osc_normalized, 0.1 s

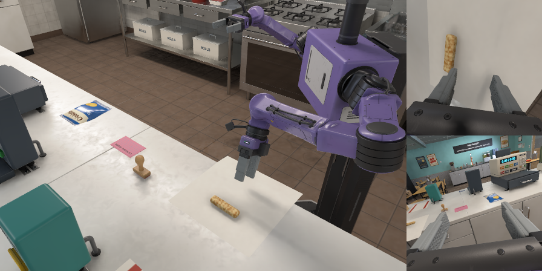R 424 -428 1188, 85 52 -7, 52 -85 -3, 94. L 431 305 949, 27 37 -89, -62 -64 -45, 60. Camera 592 1000 1595, -4 -82 -58, -100 6 -2

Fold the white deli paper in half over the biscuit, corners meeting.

[0.000, 0.000, 0.000, 0.000, 0.000, 0.000, -1.00, -0.081, -0.088, -0.009, 0.137, -0.079, 0.030, -0.33]
